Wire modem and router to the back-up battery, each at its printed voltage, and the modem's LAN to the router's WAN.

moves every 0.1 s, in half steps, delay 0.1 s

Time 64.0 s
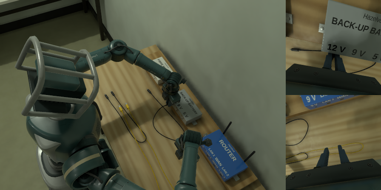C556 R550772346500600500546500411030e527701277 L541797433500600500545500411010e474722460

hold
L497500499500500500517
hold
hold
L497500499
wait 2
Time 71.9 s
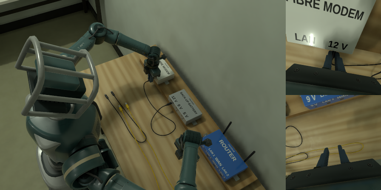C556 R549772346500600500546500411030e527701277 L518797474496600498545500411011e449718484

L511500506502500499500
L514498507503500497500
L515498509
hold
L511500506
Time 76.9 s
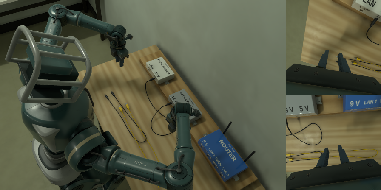C556 R542772380500600500560500420030e532701304 L470773486497600497560500420030e402706501

B499506510
hold
hold
hold
hold
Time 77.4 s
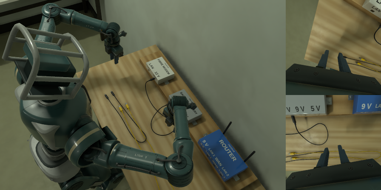C556 R541772385500600500563500422030e532701313 L466773489497600497562500422030e393706503

hold
hold
R481506516500492500500 L475498512
R459512538500482500500 L448496526
R439516557500468500500 L437496532501500497500
R426520567500458500500 L442496532503498497500
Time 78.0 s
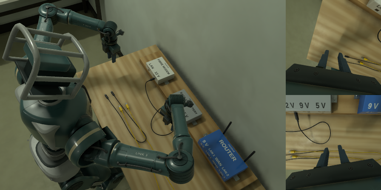C556 R536773389500600500568500426030e533700317 L460773492497600498562500422030e388706503

R421522571500450500500e510490593 L458496524503498497500
R419522576500444500500e506490599 L471498514503500497500
R419522576501440502500e499500604 L485500506
R417522577501438502500 L496500502
R418522574503438501500
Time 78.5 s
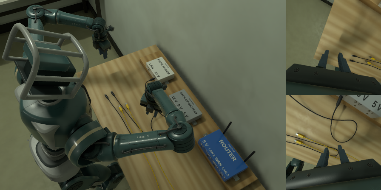C556 R515779409500600499594500467030e536699342 L450772497500600500563500422030e375708502

R418524574502440499500
R421524576500442500500
R422526573500446500500e463520599
R428532566503454501500e460522588
R439538557503462501500
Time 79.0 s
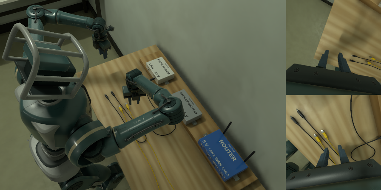C556 R493786430500600499597500523030e529704371 L450772497500600500563500422030e375708502

R456544542503472501500 L500500500
R474546526502482499500
R489538511500492500500
R497526503500498500500
R500514500
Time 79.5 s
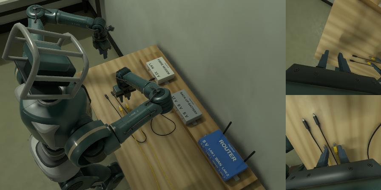C556 R482797440500600500589500545030e522712384 L450772497500600500563500422030e375708502

R502504499
hold
hold
hold
R501514502500500500489
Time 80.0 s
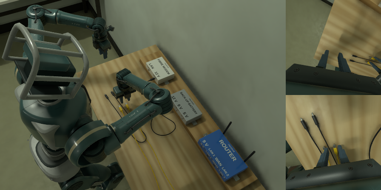C556 R482799440500600500589500545030e522713385 L450772497500600500563500422030e375708502

R503530501
R503536501
R503532501
R501522502
R500514500
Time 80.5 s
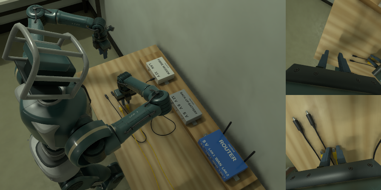C556 R483807441500600500589500545019e521718386 L450772497500600500563500422030e375708502

R500506500
hold
R500500500500500500481
hold
hold
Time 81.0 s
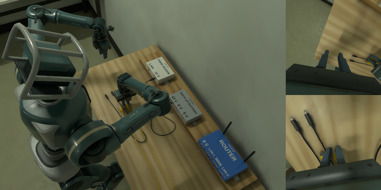C556 R483807441500600500589500545012e521719386 L450772497500600500563500422030e375708502

hold
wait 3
L502502499
L502504499e501516502
L502506499500502500500e499530503
L498506501e494538502
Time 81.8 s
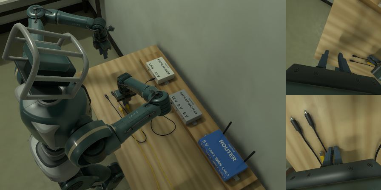C556 R483807441500600500589500545007e521719386 L450772497500600500563500422030e375710502

L497506503500500500500e496534502
L495506504e496530502
L497502503500498500500e496518502
Le500506500
L500500500
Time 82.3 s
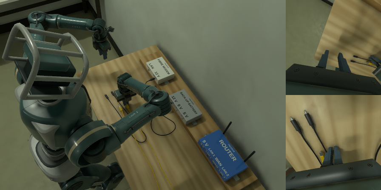C556 R483807441500600500589500545007e521719386 L449774498500600500563500422030e374718502

hold
hold
R500476500 L517496478494500496503
R500452500500506504500 L536490451487500490500
R498440501495536519500 L552486427480500482500
R496442500488564535500 L563482412471500475500
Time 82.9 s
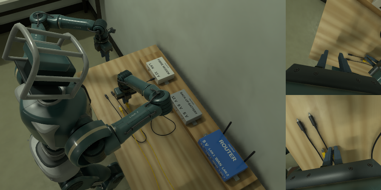C556 R483801441497600499592503540007e522716385 L454772491505600493563491423033e376718503

R499448503490578545500e533506450 L569480405465500471500
R503454507498580548500e540514434 L571482404461500468500
R510458513506580547500e541520421 L569486405461500468500
R517462515511580547500e539522411 L569492405463500468500
R526468517517576543500 L567506410466500471500
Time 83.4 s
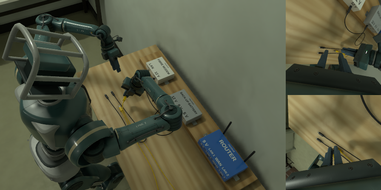C556 R485786443456588520581548465007e533719364 L475768462534584458553447434033e383723503

R534474519521570535500 L560520419471500477500
R536480515519558527500 L549530439480500482500
R536486514517544521500 L536534457489500489500
R530492509511524511500 L523530471494500496500
R523496504 L513522484
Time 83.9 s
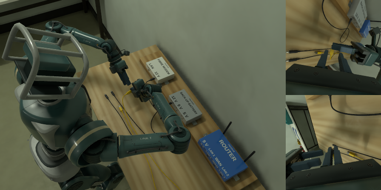C556 R493782446455571554545570445007e537723348 L486774447544571445545430444033e390731502

R512498502 L504512494
R504500500500500500500
L500500500
hold
hold
hold
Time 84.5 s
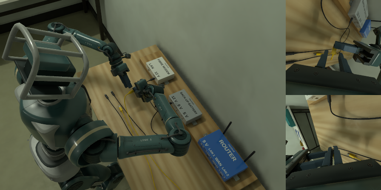C556 R495781447455571555544571445007e537724346 L487776446544571445545430445033e392733502

hold
L506508489500500500496e509498501
L511518480e517502500
L513520479
L510518483
L508514488499500498500
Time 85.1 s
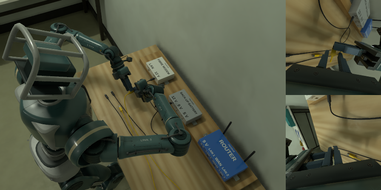C556 R495781447455571555544571445007e537724346 L490780442544571445545430445029e396734502

L506510493
L503506497
hold
hold
L500500500500500500470
hold
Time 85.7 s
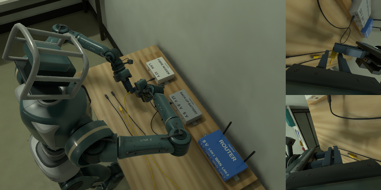C556 R495781447455571555544571445007e537724346 L490781441544570445544429445029e397735501

hold
hold
hold
hold
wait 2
R500500500500500500515
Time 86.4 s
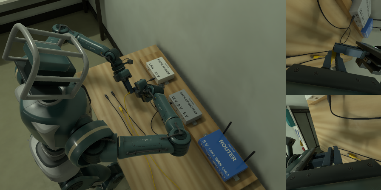C556 R495781447455571555544571445007e537724346 L490781441544570445544429445013e397735501

hold
hold
hold
R506490493500500500508
R520472479
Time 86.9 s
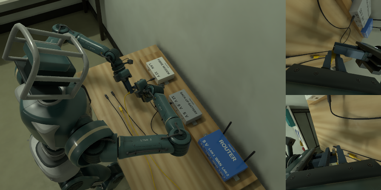C556 R495781447455571555544571445026e537724345 L490781441544570445544429445013e397735501

R536458455496500495500e506468450 L508502510507502506500
R552454431489500489500e505454438 L525510529519506514500
R566464413478500483500e499446434 L540522551537512526500
R573482403466500475500 L553528571557518539500
R576496396459500467500 L559528582568520546500
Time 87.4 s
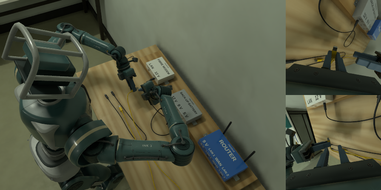C556 R508771430463581546550559437030e538712330 L497785449530586458549448430013e415729498

R577504393455498464500 L559522582569520541500
R575506394458498465500 L553516571553516530500
R570506402461500468500e491470473 L545510557530508516500
R562504414465500473500e492472480 L536510541515504505500
R550502432475500480500 L526508526
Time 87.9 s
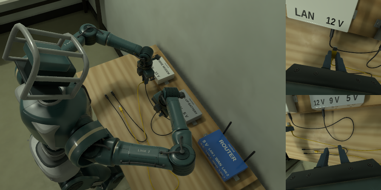C556 R526772404488598515562519424030e536705322 L510790466500600498546498411013e438722486

R539504447483500485500 L514506514
R526502463490500491500 L506502504500500500500
R513500479494500496500
R505500491
hold
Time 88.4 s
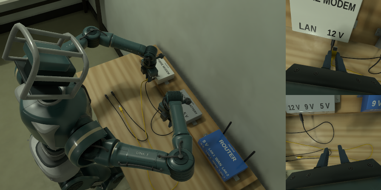C556 R536772391500600501563501422030e534703317 L514791469500600500545500411013e441723483

hold
hold
hold
L492502518
L482502535
L478502546
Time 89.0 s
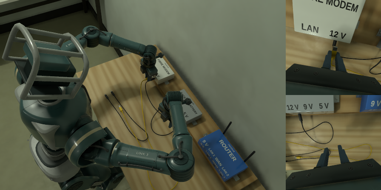C556 R536772391500600500563500422030e534703317 L512791473500600500545500411013e439723485

L477502548
L477506548
L479512545
L486520536
L493526525
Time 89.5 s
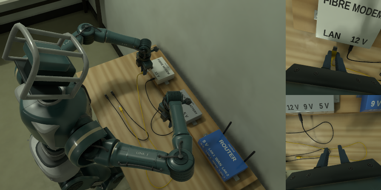C556 R536772391500600500563500422030e534703317 L507794485500600500545500411013e433724490

L498522516
L503514512
L504506505
L503502501
hold
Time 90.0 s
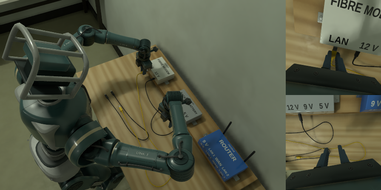C556 R536772391500600500563500422030e534703317 L507798488500600500545500411013e433726489

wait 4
L503500501498500501500
L505500502
L508500503
L508500503
L509500505
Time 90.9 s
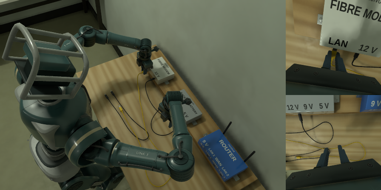C556 R536772391500600500563500422030e534703317 L509798489500600499545500411013e435727488

L509500505
L511500506
L514500507501500497500
hold
hold
